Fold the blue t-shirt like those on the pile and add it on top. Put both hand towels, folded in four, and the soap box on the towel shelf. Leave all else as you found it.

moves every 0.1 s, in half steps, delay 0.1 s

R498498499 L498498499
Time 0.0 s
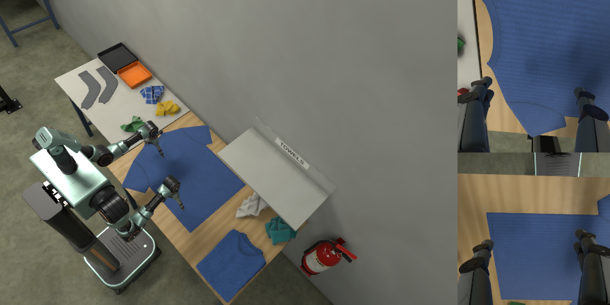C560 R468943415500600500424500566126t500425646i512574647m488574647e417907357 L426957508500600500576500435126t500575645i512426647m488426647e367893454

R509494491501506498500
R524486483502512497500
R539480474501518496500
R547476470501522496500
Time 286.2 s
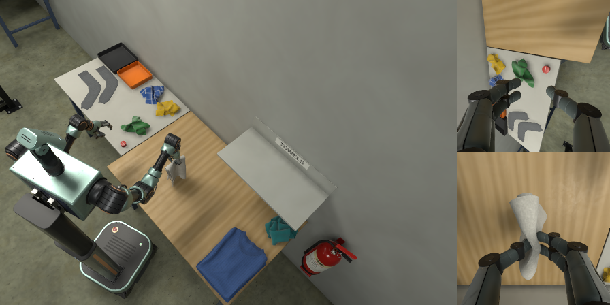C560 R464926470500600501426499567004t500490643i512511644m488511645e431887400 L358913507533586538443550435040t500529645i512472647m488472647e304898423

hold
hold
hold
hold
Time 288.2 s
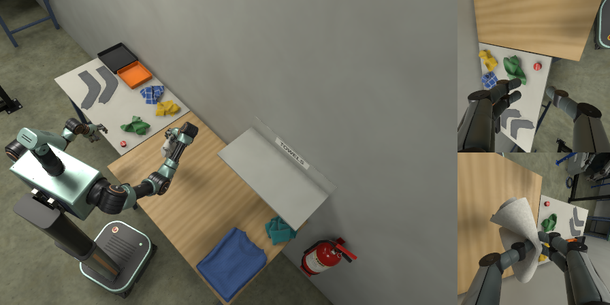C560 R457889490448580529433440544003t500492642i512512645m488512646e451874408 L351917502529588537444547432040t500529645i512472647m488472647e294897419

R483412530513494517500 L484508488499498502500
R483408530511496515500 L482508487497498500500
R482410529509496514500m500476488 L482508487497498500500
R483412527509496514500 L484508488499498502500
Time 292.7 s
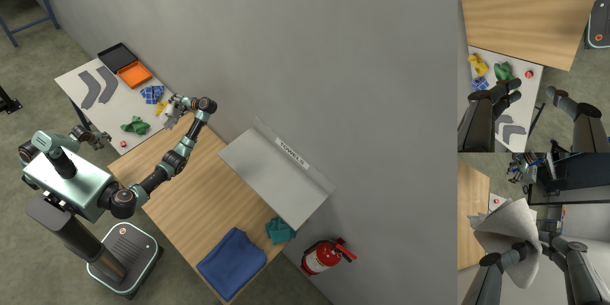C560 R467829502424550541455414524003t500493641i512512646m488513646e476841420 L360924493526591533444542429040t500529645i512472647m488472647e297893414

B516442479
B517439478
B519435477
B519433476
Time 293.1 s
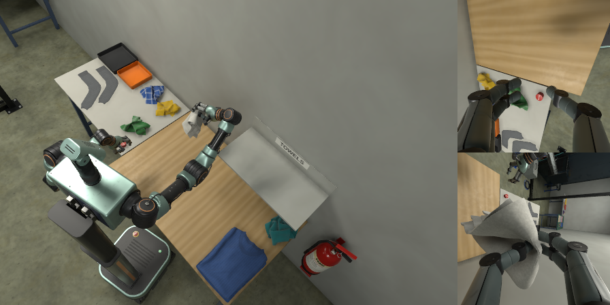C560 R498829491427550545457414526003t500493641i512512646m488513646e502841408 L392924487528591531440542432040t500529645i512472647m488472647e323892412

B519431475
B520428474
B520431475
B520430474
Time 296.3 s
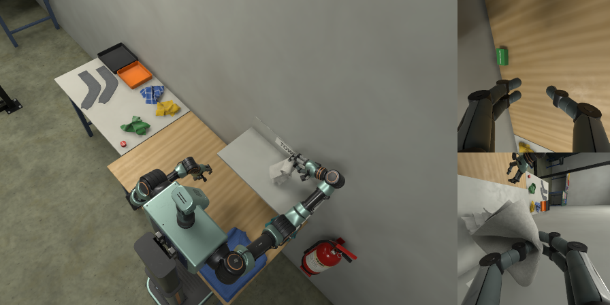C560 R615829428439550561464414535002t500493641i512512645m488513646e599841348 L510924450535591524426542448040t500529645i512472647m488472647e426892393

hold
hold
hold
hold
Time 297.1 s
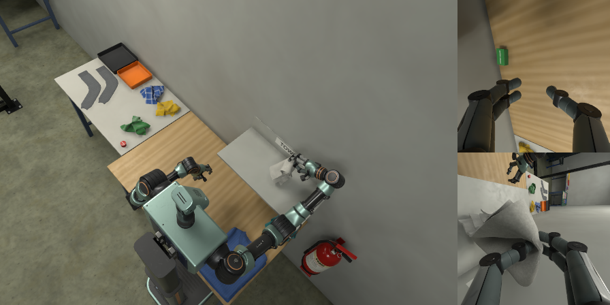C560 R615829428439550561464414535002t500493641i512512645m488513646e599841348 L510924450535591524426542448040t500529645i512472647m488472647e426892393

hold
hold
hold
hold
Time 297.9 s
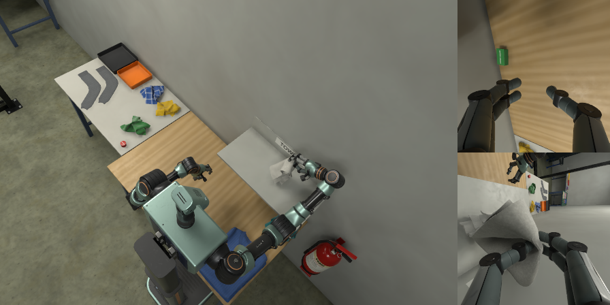C560 R615829428439550561464414535002t500493641i512512645m488513646e599841348 L510924450535591524426542448040t500529645i512472647m488472647e426892393

hold
hold
hold
hold
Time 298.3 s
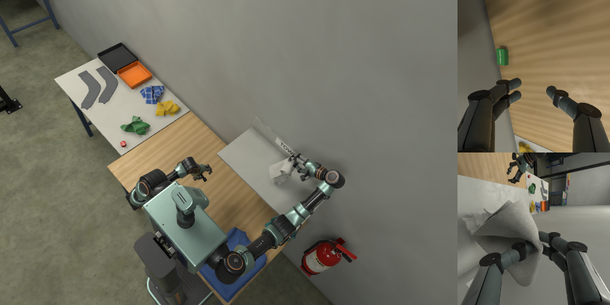C560 R615829428439550561464414535002t500493641i512512645m488513646e599841348 L510924450535591524426542448040t500529645i512472647m488472647e426892393

hold
hold
hold
hold
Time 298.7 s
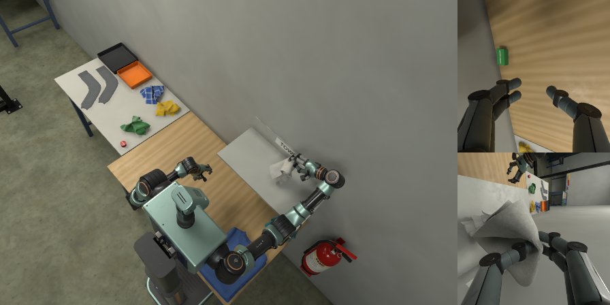C560 R615829428439550561464414535002t500493641i512512645m488513646e599841348 L510924450535591524426542448040t500529645i512472647m488472647e426892393

hold
hold
hold
hold
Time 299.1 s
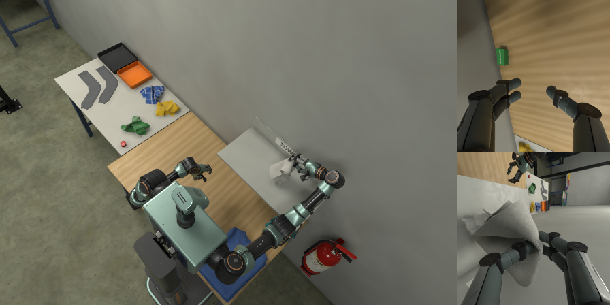C560 R615829428439550561464414535002t500493641i512512645m488513646e599841348 L510924450535591524426542448040t500529645i512472647m488472647e426892393

hold
hold
R486498509498500499500
R475498521497500498500
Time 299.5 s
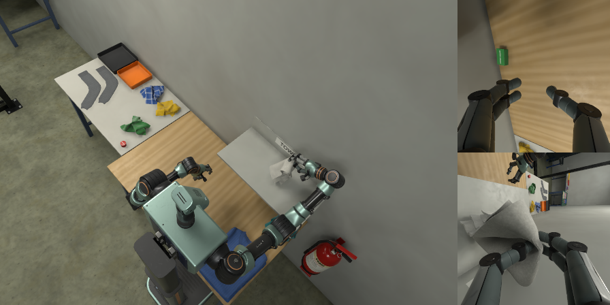C560 R615829428439550561464414535002t500493641i512512645m488513646e599841348 L510924450535591524426542448040t500529645i512472647m488472647e426892393

R470498528495500496500
R470498528496502495500
R470498528496500495500
R471500526495500496500
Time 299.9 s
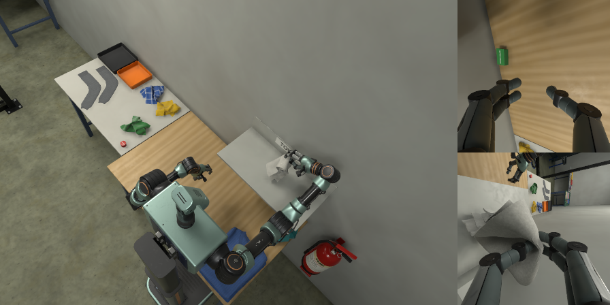C560 R609829434441554560462416538002t500493641i512512645m488513646e595840353 L510924450535591524426542448040t500529645i512472647m488472647e426892393

R471502526495500496500
R468504527495502494500
R468508527493502493500
R467516528493500493500
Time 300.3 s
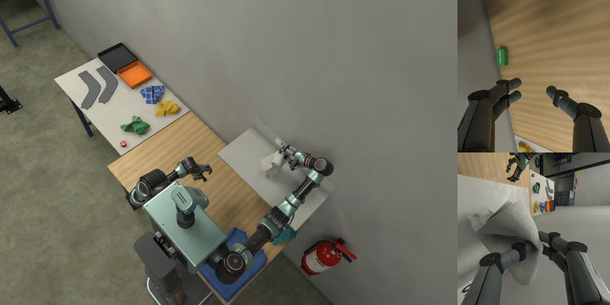C560 R604830440442558558459418541003t500493641i512512645m488513646e591839357 L510924450535591524426542448040t500529645i512472647m488472647e426892393

R476528520491500491500
R491536506491500491500
R512540484495500494500
R530540465495500496500
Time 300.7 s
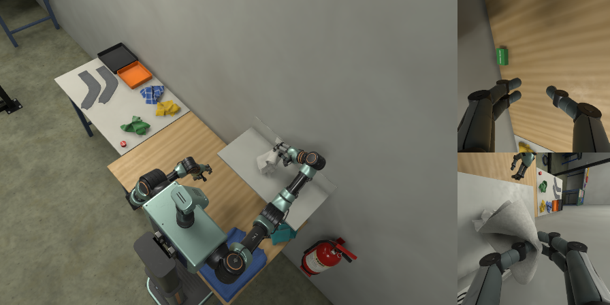C560 R599836444446564554454423545003t500493641i512512645m488513646e587839360 L510924450535591524426542448040t500529645i512472647m488472647e426892393

R540540455497502498500
R541538450497500498500
R538540454497500498500
R536538457i500478489
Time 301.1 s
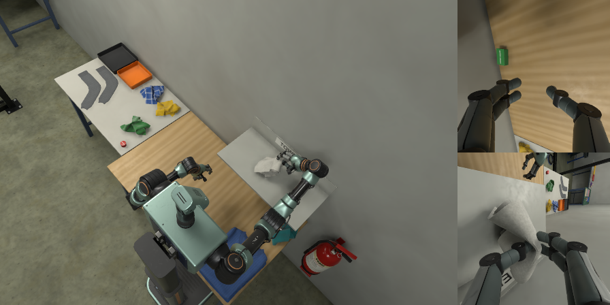C560 R607845437448567552453426548003t500492641i512512645m488513646e590845355 L510924450535591524426542448040t500529645i512472647m488472647e426892393

R536540457497500498500
R537538455
R539538456
R539538456498500499500t500524486
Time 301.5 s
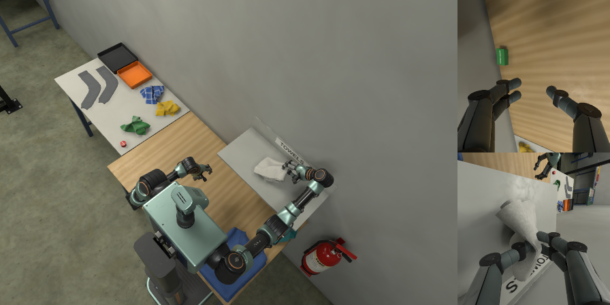C560 R615854428449569551452427549003t500492641i512511645m488513646e594849349 L510924450535591524426542448040t500529645i512472647m488472647e426892393

R536536457498500496500
R535534459496500495500
R531532463
R530532465497500498500
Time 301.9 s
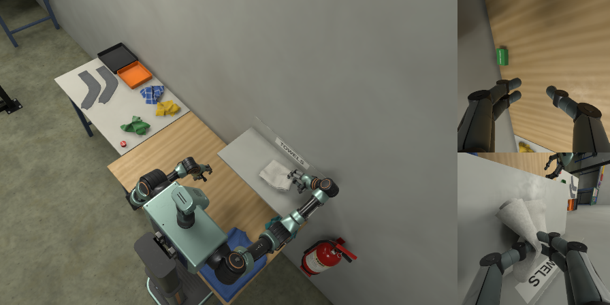C560 R623862420450570550450429550003t500493642i512512645m488513646e597852343 L510924450535591524426542448040t500529645i512472647m488472647e426892393

R529530464497500498500t500524485
R527528465497500498500
R527526465498500496500
R525522469498500496500
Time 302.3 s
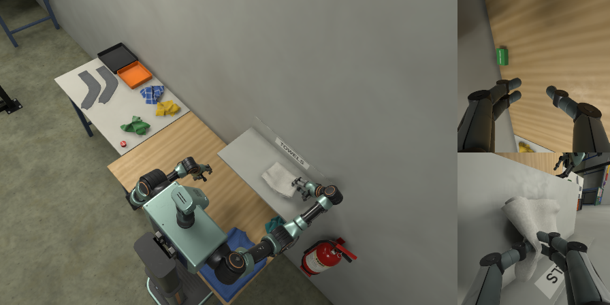C560 R631869412451572549449431551003t500492642i512512645m488513646e600854337 L510924450535591524426542448040t500529645i512472647m488472647e426892393

R524522470495502496500
R522518474495502496500
R520518475
R519516477498500496500
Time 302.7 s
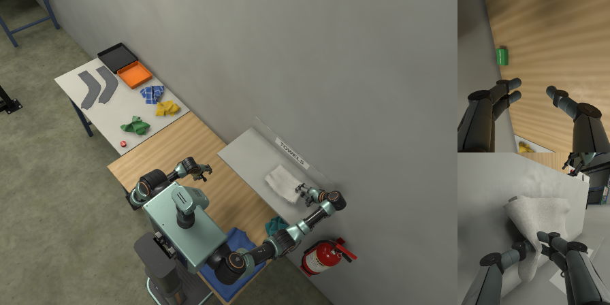C560 R636874407453574547448433553003t500492642i512512645m488513646e602854335 L510924450535591524426542448040t500529645i512472647m488472647e426892393

R519516477496500495500
R518514478
R511506485
R502500494498500499500
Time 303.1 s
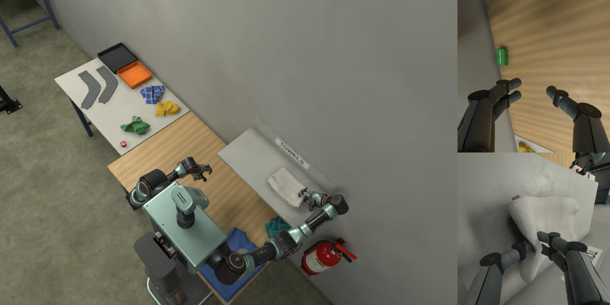C560 R641878403454576546446435554003t500492642i512512645m488513646e603853333 L510924450535591524426542448040t500529645i512472647m488472647e426892393

R497498498
hold
hold
hold
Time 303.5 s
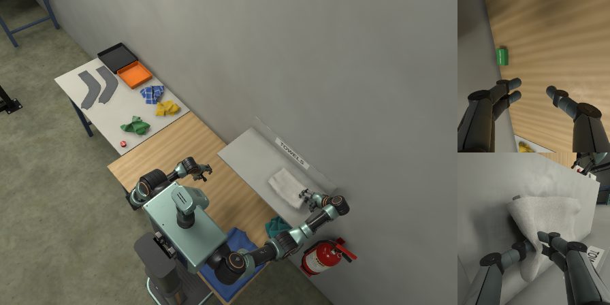C560 R641878402455577545446436554003t500492642i512512645m488513646e603853333 L510924450535591524426542448040t500529645i512472647m488472647e426892393

R497498498i500477489
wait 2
R499502494
R501506491
R505508489
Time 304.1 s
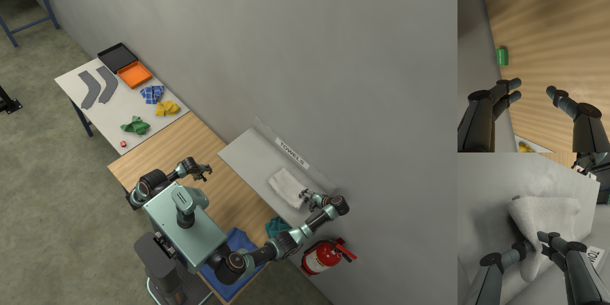C560 R641878402455577545446436554003t500492642i512511645m488513646e603853332 L510924450535591524426542448040t500529645i512472647m488472647e426892393

R507508490
R507508490
R504508491
R502504494
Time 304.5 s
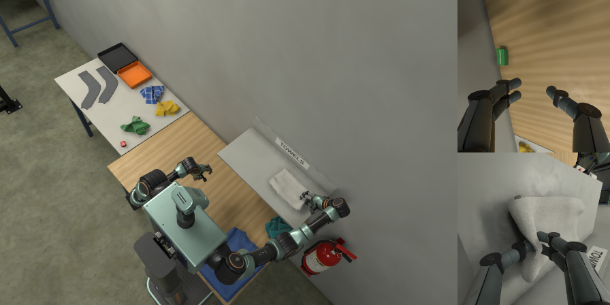C560 R643881400455577545446436554003t500492642i512511645m488513646e604853332 L510924450535591524426542448040t500529645i512472647m488472647e426892393

hold
hold
hold
R496496499502500501500t500522487i500480490m500478489
R494494501t500509496i500490496m500488495
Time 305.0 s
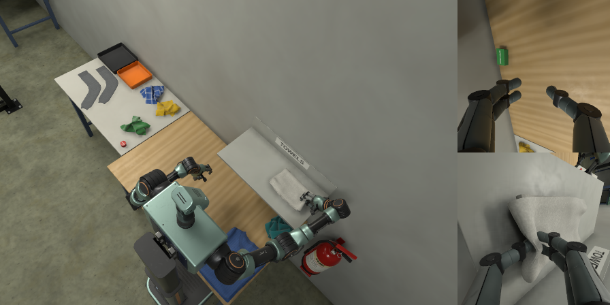C560 R643881400455577545446436554003t500492642i512511645m488513646e604853331 L510924450535591524426542448040t500529645i512472647m488472647e426892393

R494494501t500493502i500504500m500502499
R493494503t500489503i500507501m500505500
R493494503t500482503i500512500m500511500
R492492501t500487503i500508501m500508501
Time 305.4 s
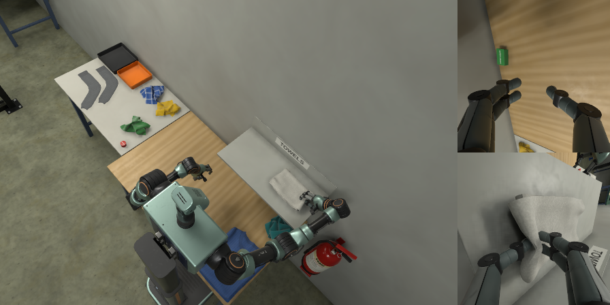C560 R643881401454576546446435554011t500487643i512515646m488515646e604853331 L510924450535591524426542448040t500529645i512472647m488472647e426892393

R492492501t500488501i500508500m500508500
R493494503t500496500i500504500m500504500
Rt500499500i500502500
Rt500502499
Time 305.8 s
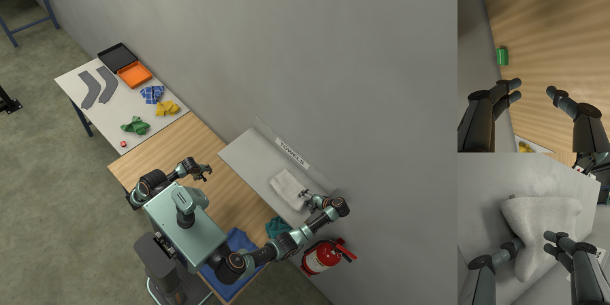C560 R642880401454576546446435554035t500472646i512524646m488524646e604853332 L510924450535591524426542448040t500529645i512472647m488472647e426892393

Rt500502500
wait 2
R503496492t500497500i500503500m500503500
R511496485
R514498481
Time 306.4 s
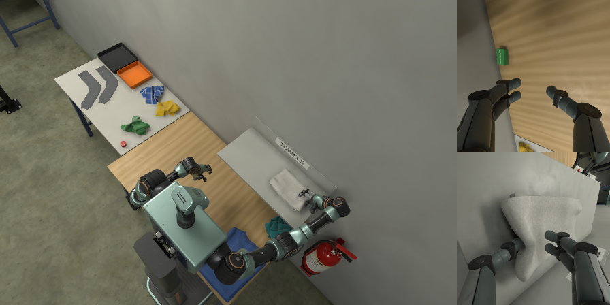C560 R643879401454576546446435554036t500473646i512526646m488526646e604853332 L510924450535591524426542448040t500529645i512472647m488472647e426892393

R514498481
R515496479
R515494479
R516490474500500497500
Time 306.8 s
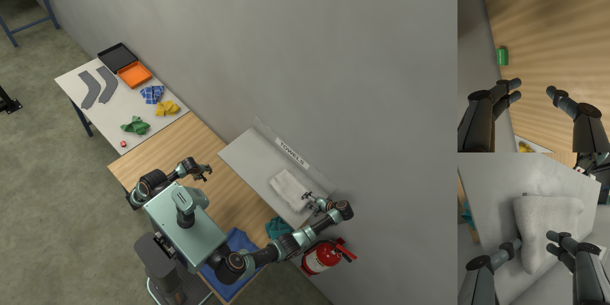C560 R646879397454576546446435554040t500471645i512528646m488528646e606850330 L510924450535591524426542448040t500529645i512472647m488472647e426892393

R517484473496500495500
R514476473496500495500
R508470476496500495500
R498470479500504493500
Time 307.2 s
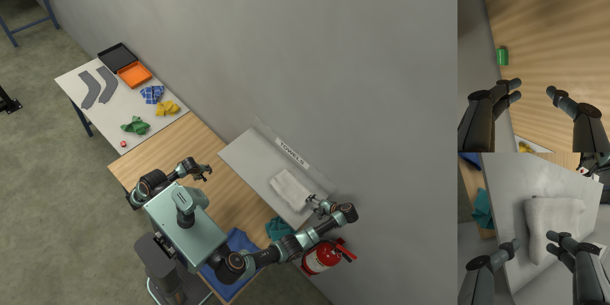C560 R650876392456578544444438555040t500471645i512528646m488528646e608848328 L510924450535591524426542448040t500529645i512472647m488472647e426892393

R489472485504508491500
R480474483507508490500
R480472480507508490500
R478474479507508490500
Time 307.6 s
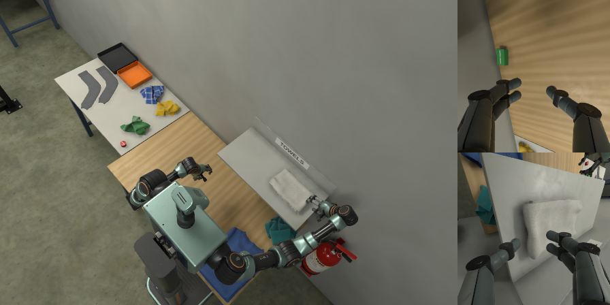C560 R649870388464580549443440556040t500471645i512528646m488528646e607854323 L510924450535591524426542448040t500529645i512472647m488472647e426892393

R478476479506506492500
R477476481506506492500
R477478481505506494500
R477480481505506494500
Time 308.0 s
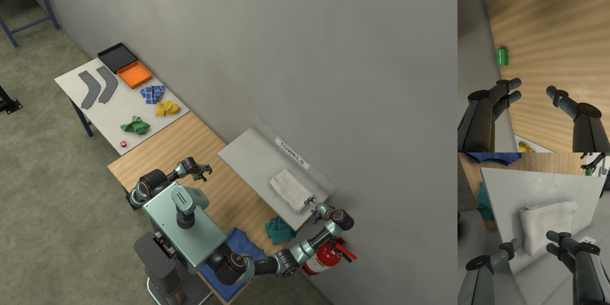C560 R645865385473580554442442557040t500471645i512528646m488528646e606860314 L510924450535591524426542448040t500529645i512472647m488472647e426892393

R478482482504506495500
R480482483504504495500
R482484484504504495500
R487490491
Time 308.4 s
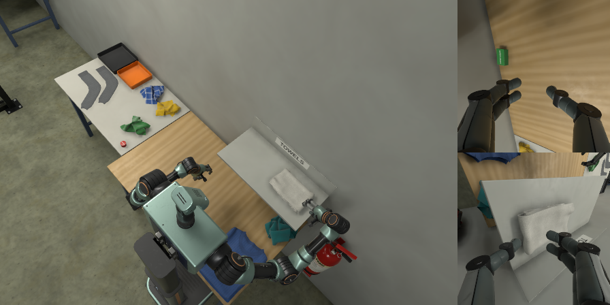C560 R641862381478579557442443557040t500471645i512528646m488528646e605863307 L510924449535591524426542448040t500529645i512472647m488472647e426892393

hold
hold
hold
hold
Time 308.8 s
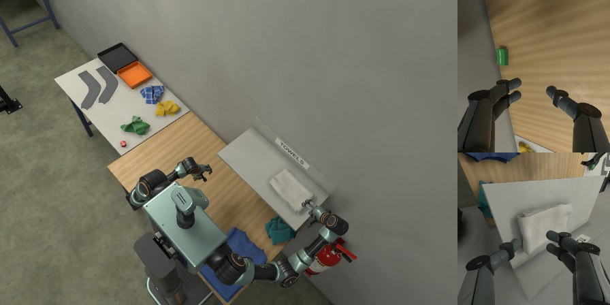C560 R640861380479579558442443558040t500471645i512528646m488528646e605863305 L510924450535591524426542448040t500529645i512472647m488472647e426892393

B499500500
B491500500
B477499501
B461499501
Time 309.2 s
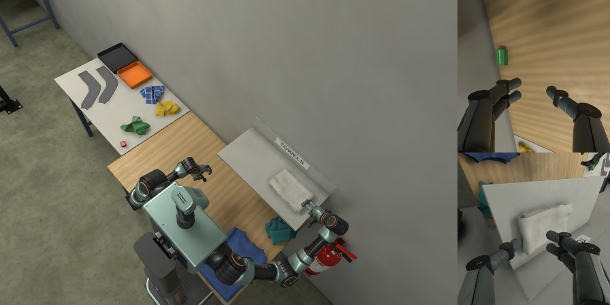C560 R639862380479579557442442558040t500471645i512528646m488528646e604863304 L509924449534591524426542448040t500529645i512472647m488472647e425892392

B449499501
B444499501
B447498501
B456498501
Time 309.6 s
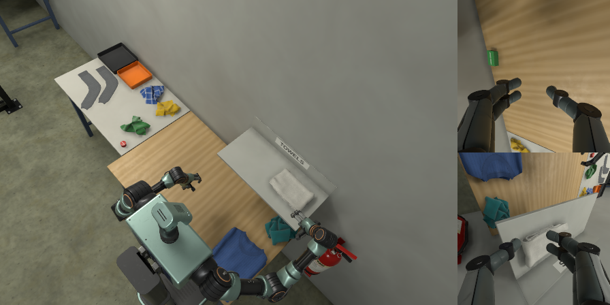C560 R622860363479579558441443557040t500471645i512528646m488528646e591864289 L493923432535590525426543448040t500529645i512472647m488472647e410892378

B469499501
B487500501
hold
hold
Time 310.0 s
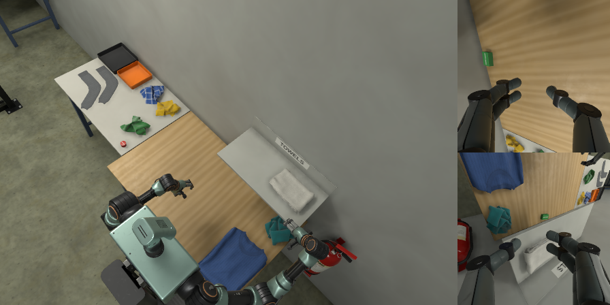C560 R615861355479579558441442557040t500471645i512528646m488528646e581863281 L485923424535590525426543448040t500529645i512472647m488472647e402893368

hold
hold
hold
hold
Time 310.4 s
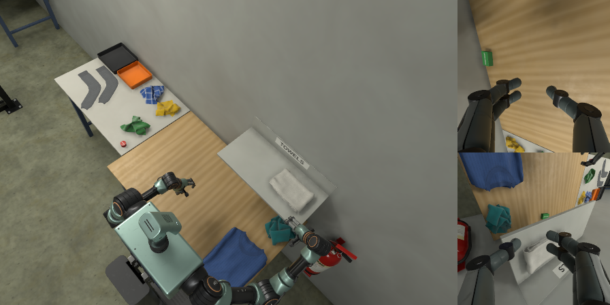C560 R617861357478579557441443557040t500471645i512528646m488528646e582863281 L487924426534591524426542447040t500529645i512472647m488472647e402892368

hold
R502502504
hold
hold
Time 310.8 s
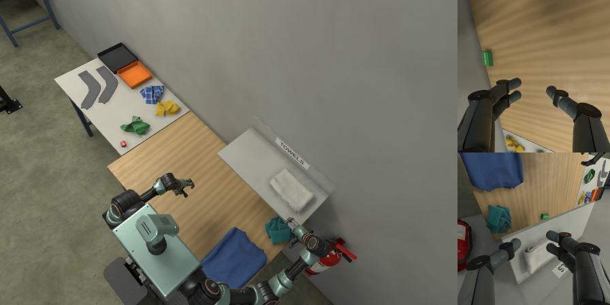C560 R616861357479579557442443557040t500471645i512528646m488528646e582863281 L486924425534591524426542448040t500529645i512472647m488472647e402892368

R488514496498502496500t500492500i500508500m500508500
R477534494497502490500t500484500i500516500m500516500
R472552495497502488500
R471558496495504486500
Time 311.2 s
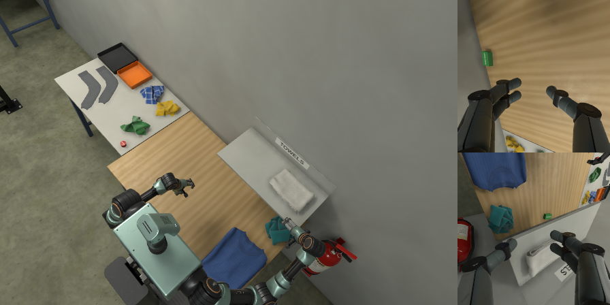C560 R614867356483581556440446559059t500461646i512537647m488538647e580866279 L486924425534591524426542447040t500529645i512472647m488472647e402892368

R468566499493504485500
R470564501495504486500
R471556499495504489500
R475544497494504491500
